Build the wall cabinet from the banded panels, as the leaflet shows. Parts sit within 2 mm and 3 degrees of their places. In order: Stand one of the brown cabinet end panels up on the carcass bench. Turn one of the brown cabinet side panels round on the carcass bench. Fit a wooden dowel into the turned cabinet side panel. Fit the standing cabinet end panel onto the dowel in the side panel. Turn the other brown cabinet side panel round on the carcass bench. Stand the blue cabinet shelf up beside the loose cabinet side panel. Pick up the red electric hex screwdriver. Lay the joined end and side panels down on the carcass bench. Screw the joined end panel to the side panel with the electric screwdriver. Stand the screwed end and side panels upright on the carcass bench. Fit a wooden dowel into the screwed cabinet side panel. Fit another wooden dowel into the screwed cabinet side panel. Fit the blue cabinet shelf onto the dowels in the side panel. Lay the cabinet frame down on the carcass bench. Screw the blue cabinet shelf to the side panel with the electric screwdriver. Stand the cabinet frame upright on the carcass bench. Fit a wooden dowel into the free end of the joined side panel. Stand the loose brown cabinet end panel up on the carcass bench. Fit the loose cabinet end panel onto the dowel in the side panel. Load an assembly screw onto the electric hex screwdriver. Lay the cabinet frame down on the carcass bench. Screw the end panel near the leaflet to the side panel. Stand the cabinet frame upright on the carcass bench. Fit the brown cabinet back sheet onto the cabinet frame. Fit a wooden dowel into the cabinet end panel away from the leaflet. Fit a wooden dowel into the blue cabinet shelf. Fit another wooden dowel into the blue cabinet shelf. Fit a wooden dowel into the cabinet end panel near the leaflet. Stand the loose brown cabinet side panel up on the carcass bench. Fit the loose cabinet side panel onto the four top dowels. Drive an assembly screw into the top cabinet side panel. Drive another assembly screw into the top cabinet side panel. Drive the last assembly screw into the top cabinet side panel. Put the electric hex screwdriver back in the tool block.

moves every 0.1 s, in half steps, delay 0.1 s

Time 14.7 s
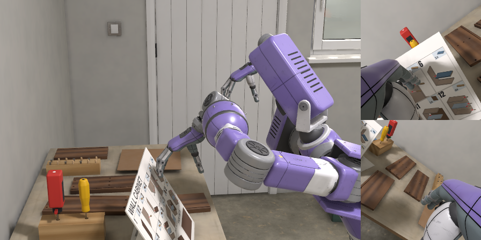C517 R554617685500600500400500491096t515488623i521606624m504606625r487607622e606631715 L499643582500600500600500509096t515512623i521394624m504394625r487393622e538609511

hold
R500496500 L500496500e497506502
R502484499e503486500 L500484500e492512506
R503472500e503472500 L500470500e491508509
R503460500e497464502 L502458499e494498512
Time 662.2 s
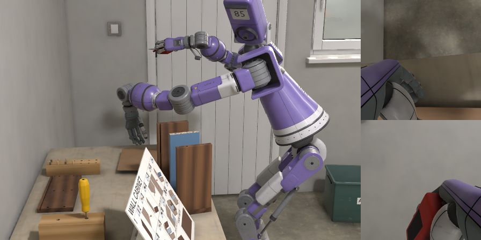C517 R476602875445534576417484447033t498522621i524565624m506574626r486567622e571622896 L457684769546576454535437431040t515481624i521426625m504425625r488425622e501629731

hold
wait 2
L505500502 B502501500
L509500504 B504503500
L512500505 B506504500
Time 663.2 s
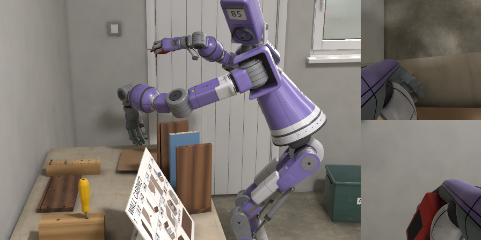C517 R472602873444534576417483447033t498522621i524565624m506574626r486567622e567622894 L457684769545576454535437431040t515481624i521426625m504425625r488425622e497632726

L525500509 B512507500
L523500508 B511506500
L518502508 B509505500
L517500507 B507505500
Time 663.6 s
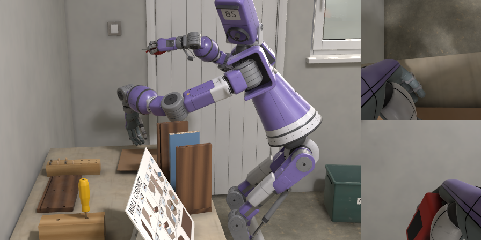C517 R467602871445534576417484447033t498522621i524565624m506574626r486567622e562622892 L457684769545576454535437431040t515481624i521426625m504425625r488425622e493634721

L512498505 B505503500
hold
L503500501
hold
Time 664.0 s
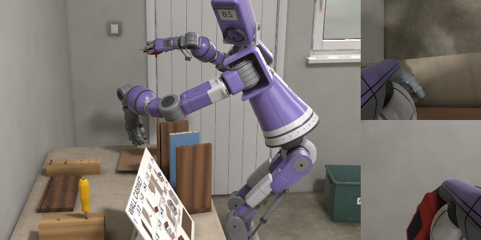C517 R464602870445534576417484447033t498522621i524565624m506574626r486567622e559622891 L457684769546576454535437431040t515481624i521426625m504425625r488425622e491635720

hold
hold
hold
hold
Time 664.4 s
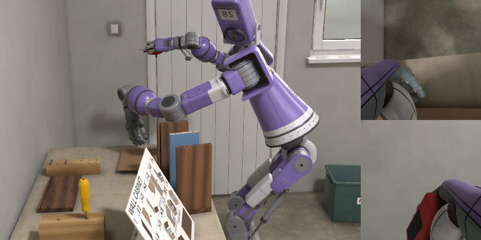C517 R464602870445534576417484447033t498522621i524565624m506574626r486567622e559622891 L457684769546576454535437431040t515481624i521426625m504425625r488425622e491635720

hold
hold
Le491480491
Le484460484
Le482454485
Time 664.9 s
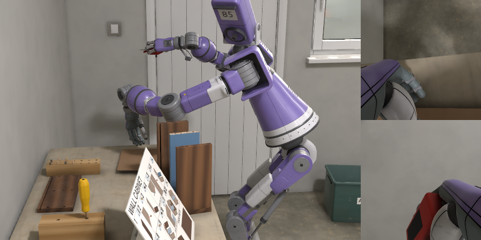C517 R464602871445534576417484447033t498522621i524565624m506574626r486567622e559622891 L457684769546576453534437431040t515481624i521426625m504425625r488425622e490634719

Le484456488
Le486456492
Le488454495
Le488454500
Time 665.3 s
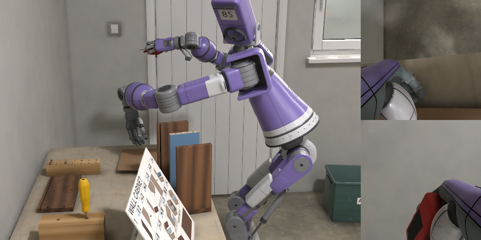C517 R464602870445534576417484447033t498522621i524565624m506574626r486567622e559622891 L457684769545576453534437431040t515481624i521426625m504425625r488425622e487624717

L500500500e489454501
Le491456505
Le493456508
Le495464507
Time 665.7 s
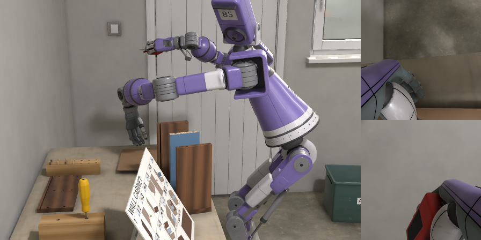C517 R464602870445534576417484447033t498522621i524565624m506574626r486567622e559622891 L457684769546576453535437431040t515481624i521426625m504425625r488425622e485614717

hold
hold
Rt512548479
hold
hold
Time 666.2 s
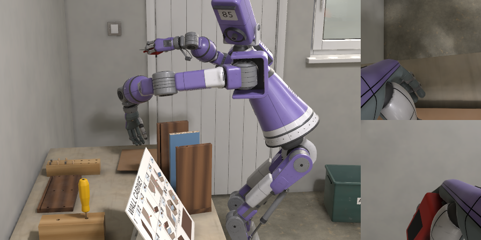C517 R464602870445534576417484447033t498522621i524565624m506574626r486567622e559622891 L457684769546576454535437431040t515481624i521426625m504425625r488425622e484609718

L499508498
L501520497
L502528499
L500526500
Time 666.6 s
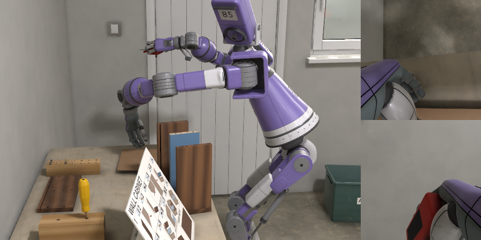C517 R464602870445534576417484447033t498522621i524565624m506574626r486567622e559622891 L457687769546576453535437431040t515481624i521426625m504425625r488425622e484611718

L499518498
L501508497
hold
L500500500
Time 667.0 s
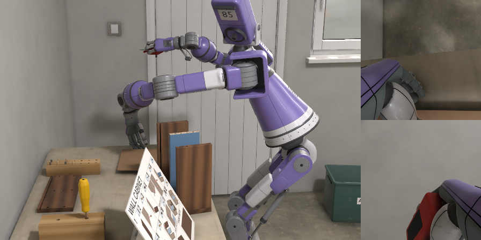C517 R464602870445534576417484447033t498522621i524565624m506574626r486567622e559622891 L457690769546576454535437431040t515481624i521426625m504425625r488425622e484613719

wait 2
L500502500
L500504500
L500506500
L500506500
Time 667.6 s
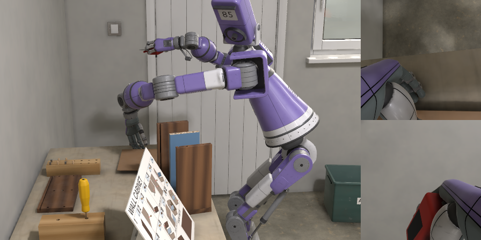C517 R464602870445534576417484447033t498522621i524565624m506574626r486567622e559622891 L457691769546576454535437431040t515481624i521426625m504425625r488425622e484613719

L500508500
L500508500
L502498499
hold
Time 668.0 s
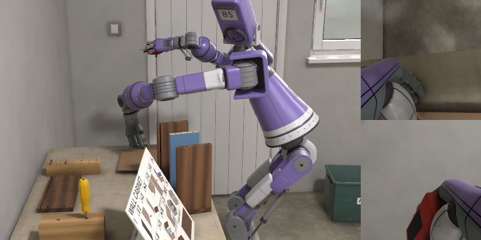C517 R465602870445534576417484447033t498522621i524565624m506574626r486567622e559622891 L457692769545576454535437430039t515481624i521426625m504428625r488425622e485614720

hold
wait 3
L501500490
L502500483503500501500m501499500
L500500479
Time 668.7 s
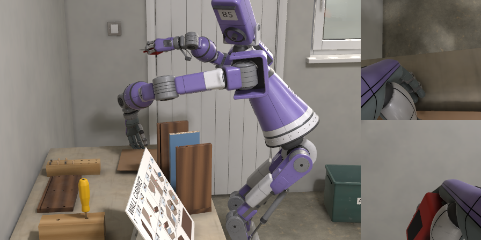C517 R464602871445534576417484447033t498522621i524565624m506574626r486567622e559622891 L457692768546576454535437431040t515481624i521426625m504426625r488425622e485614718

L500498479500500500500
L500492484495500498500
L500486491491500496500
L497480499485502492500m499501500
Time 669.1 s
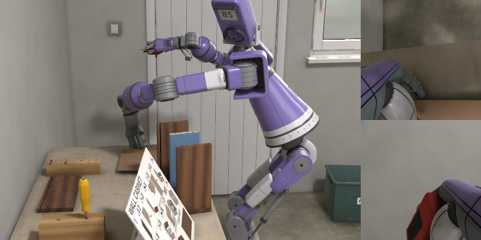C517 R464602870445534576417484447033t498522621i524565624m506574626r486567622e559622891 L457691764546576453535436431040t515481624i521426625m505425625r488424622e485613715

L496476502478504489500r499501500
L496472505473508488500
L497472506470512487500
L498472505469514489500
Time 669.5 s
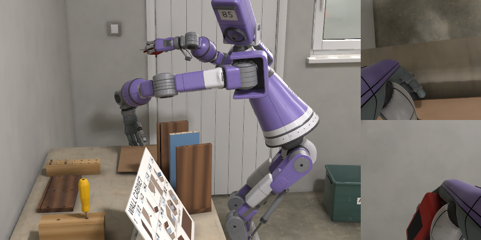C517 R464602870445534576417484447033t498522621i524565624m506574626r486567622e559622891 L457685764549564441527424441040t515481624i521426625m504425625r487425622e484612725

L501474502474518494500
Rt510548479 L503478496480526497500r501501500
L503484494485532501500
L505484493489534504500e497474499
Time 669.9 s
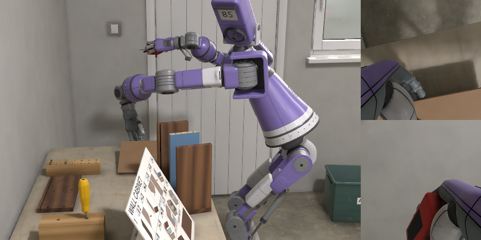C517 R464602871445534576417484447033t498522621i524565624m506574626r486567622e559622891 L456679763543548423515413454040t515481624i521426625m504426625r487425622e486612738

L505484493491536505500e496468493
L505484493491536505500
L505484493491532505500r500501499
L505480488495528503500
